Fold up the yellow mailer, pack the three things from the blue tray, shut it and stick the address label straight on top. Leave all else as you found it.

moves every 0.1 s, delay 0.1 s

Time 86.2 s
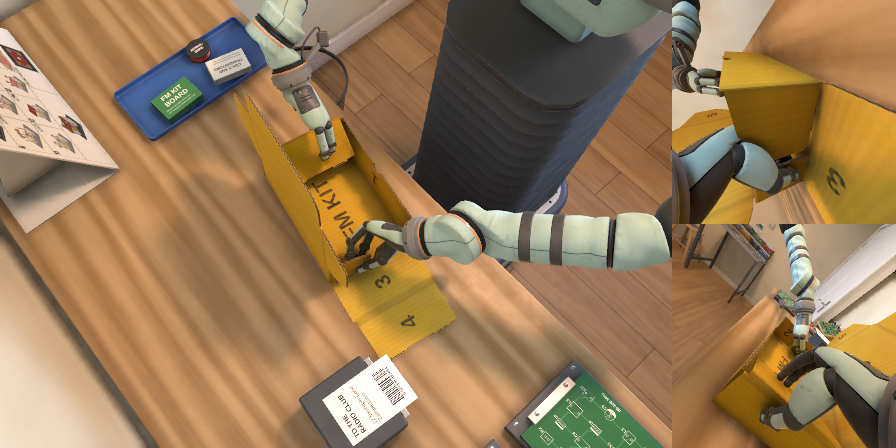C567 R492729385507599488543486411039t512512604i517563606m503564605e492702479 L507738332442567453560495420000t513469604i517459605m504457604e612678323

Rt501505500
R502501500501499501500t500501500i500495500m500500501
R502506500504497505500i500494500
R502509500506497507500
R502508501506499507500t501509499i500497499m500497499
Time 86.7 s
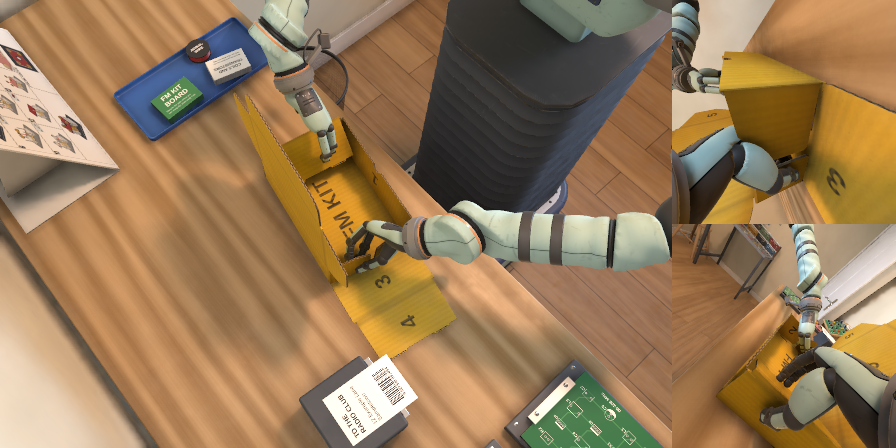C567 R492732385501600494546494412037t512512605i517559606m503564606e491701478 L507738332442567453560495420000t513469604i517459605m504457604e612678323

R501506503503500507500t501510499
R500506504500500505500t501510499i500498499m500496499
R500507504499500504500t501509499i500497500
R499506503499499503500t500508499i500495500m500497500
R499505503498499502500t500508499i500494499m500497500
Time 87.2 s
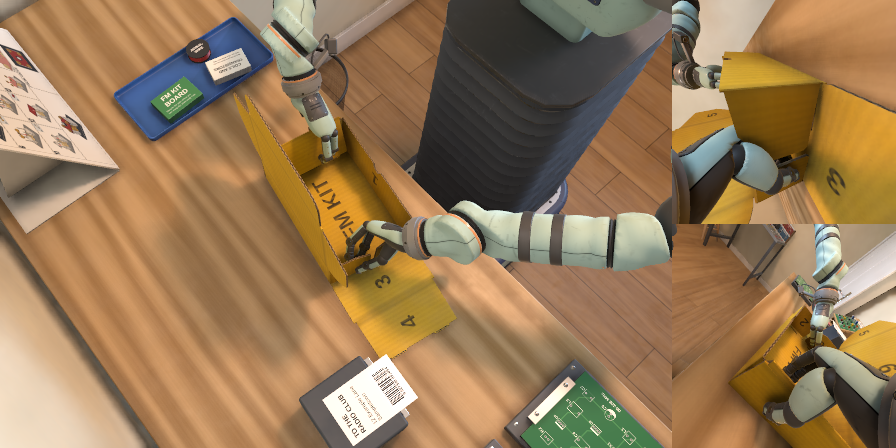C567 R492735387491600496547500412026t513520604i517558605m503560605e492702479 L507738332442567453560495420000t513469604i517459605m504457604e612678323

R499505503498500502500t500508498i500492498m500496499
R498505504t500509498i500491498m500496499
R498506504t501510498i500490498m500496499
R498505504t501509498i500490498
R499504504t501509498i500490497m500496499
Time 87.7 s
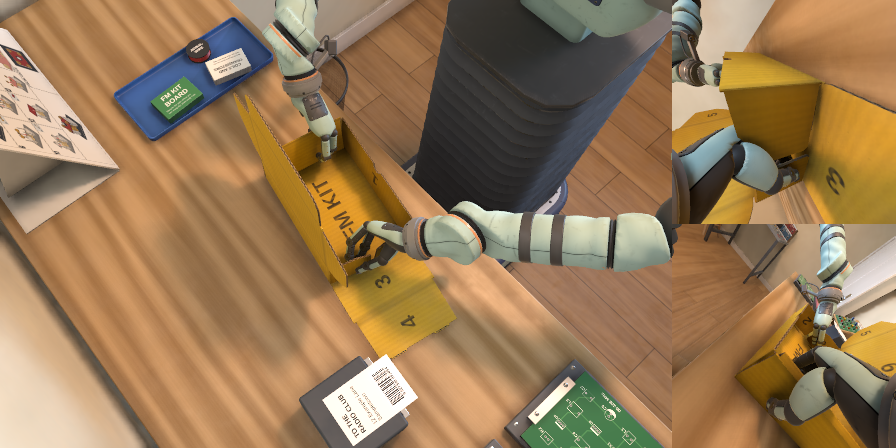C567 R491737388490599494547499412016t513526603i518554604m503555604e492703481 L507738332442567453560496420000t513469604i517459605m504457604e611678323

R499503503t501510497i499489497m500496499
Rt501510497i499488497m500495499
Rt501510497i499488497
Rt502512497i500487496m500495499
Rt502513496i500487495m500495498
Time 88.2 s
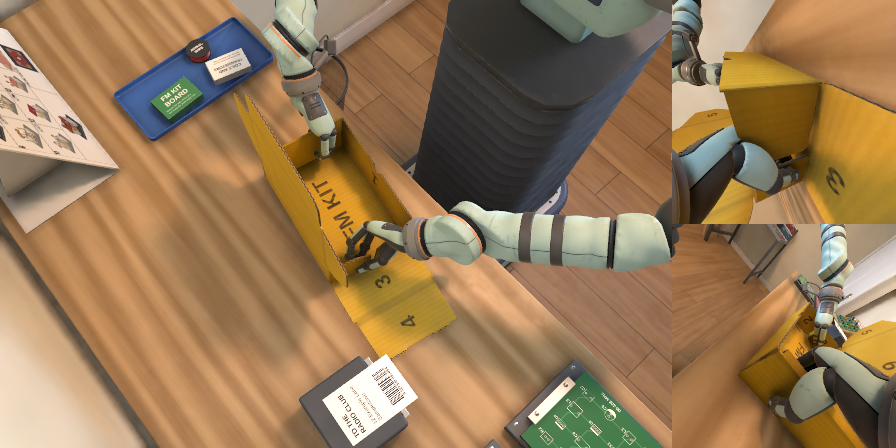C567 R491738388490599494547499412011t512529603i517551604m503553604e493704482 L507738332442567453560496420000t513469604i517459605m504457604e611678323

Rt502514495i500486495m500494498
Rt502515495i499485495
Rt502516494i499485494m501494498 L500499501500500500500
Rt502517494i499485494
Rt503518493i500484494m501494498
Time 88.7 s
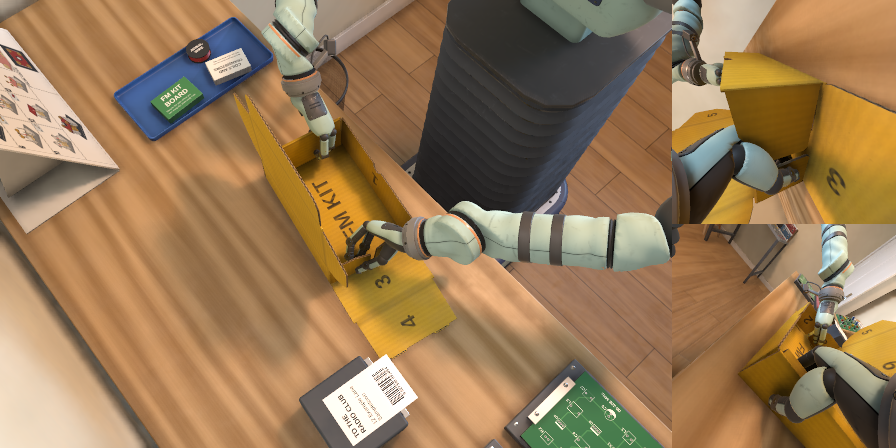C567 R491738389490599494547500412009t512529603i517550604m504551604e493704482 L507738332442567453560496420000t513469604i517459605m504457604e611678323

hold
Rt503520492i500483493m500494497 L500499501500500500500
Rt503522491i498481492m500492497
Rt503523490i497481491m500491496
Rt502524489
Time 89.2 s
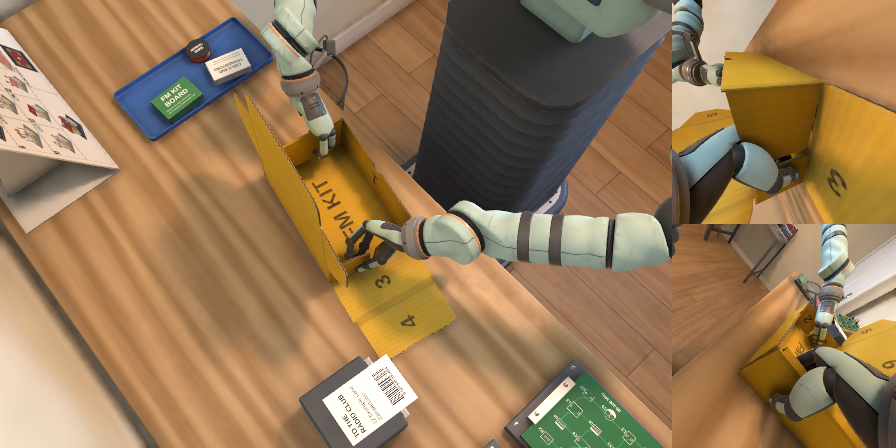C567 R491738389489599494547500412006t513530603i519548605m504549604e493704482 L507738333442567454560496420000t513469604i517459605m504457604e611678323

Rt503525488i497480490 Lt504479491i499513494m500506497
Lt502491497i499506498m500502499
Lt500501500i501500500m500499500
Li501499500
Lt500501500i501498500m500498500
